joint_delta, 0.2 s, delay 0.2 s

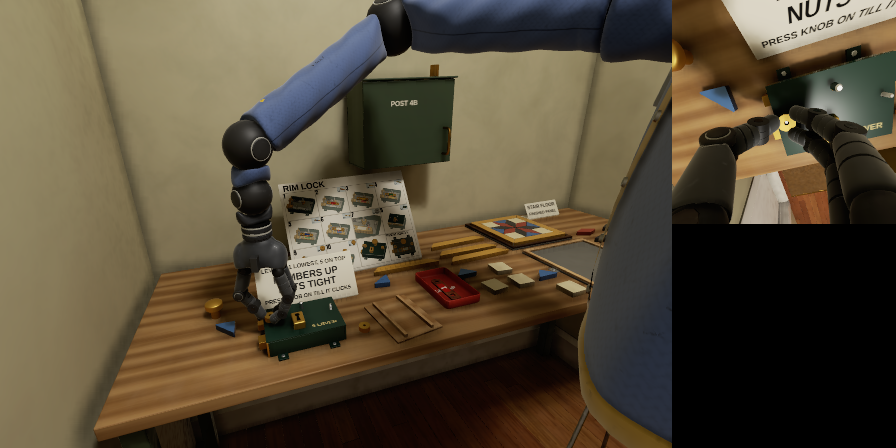R joints 100 7 -122 97 -58 6 -41, 710 88 66, 1 0 -100, -76 -65 0, 10, tips 0 -17 175, 15 16 177, -15 16 177. Torso joints 723. Base. Camera 160 427 484, 66 -68 -34, -73 -68 -5

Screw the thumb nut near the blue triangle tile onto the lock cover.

R455528568496431465956490t500524489i500483492m500484494 T498 B500500500
